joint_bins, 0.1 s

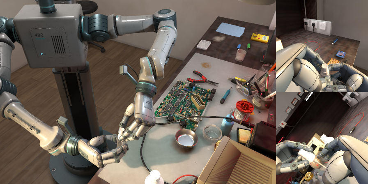R joints 64 -2 108 52 -12 -23 -6, 607 290 110, -29 96 5, 96 29 0, 23, tips 14 29 122, 24 66 122, 7 66 123, -8 29 65, -17 31 56. L joints 148 79 33 106 90 36 -140, 604 297 149, 26 -60 -76, -95 -28 -10, 15, tips 15 -31 122, 24 -61 122, 6 -61 122, -8 -31 77, -18 -32 68. Torso joints 733. Camera 1054 306 694, -76 6 -65, 7 100 0

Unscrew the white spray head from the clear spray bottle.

128 128 128 128 128 128 128 22 128 128 128 128 128 128 128 128 128 128 128 128 128 128 128 128 128 128 128 128 128 128 1 128 129 128 128 128 128 128 128 128 128 128 126 128 128 127 128
